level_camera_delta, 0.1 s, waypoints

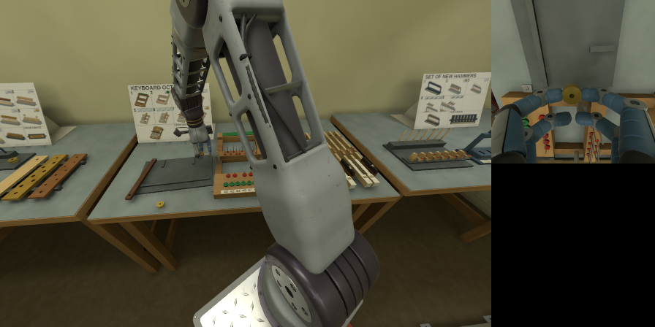R -172 452 547, 8 100 1, -13 0 99, 21, tips 18 -19 131, 18 17 131, -18 10 128, -18 -10 129. Base. Head -35 43. Camera 542, 0 68 74, 100 0 0

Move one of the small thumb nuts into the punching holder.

R491577498499490501485t500503499i500493496m500501500r500499500 B500500500 E501501
